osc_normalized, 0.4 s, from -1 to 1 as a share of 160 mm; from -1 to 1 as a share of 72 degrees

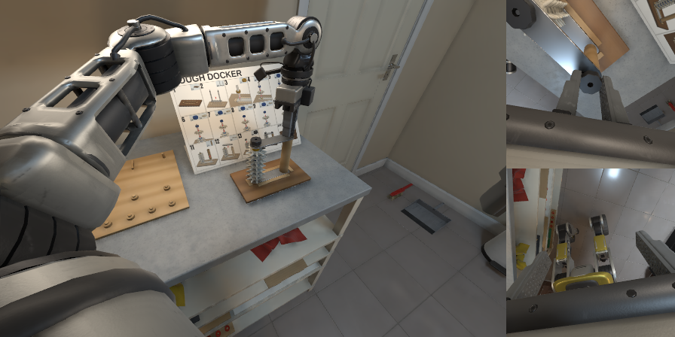R 319 -121 288, 0 0 -100, 0 -100 0, 110. L 544 235 164, 1 0 -100, 100 9 1, 25. Base. Head 35 40. Camera 110 49 413, 63 44 -64, 57 -82 0

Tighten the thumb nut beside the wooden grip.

[0.000, 0.000, 0.000, 0.000, 0.000, 0.000, -1.00, -0.001, 0.002, 0.000, 0.003, 0.001, -0.625, 0.69, 0.000, 0.000, 0.000, 0.000, 0.000]
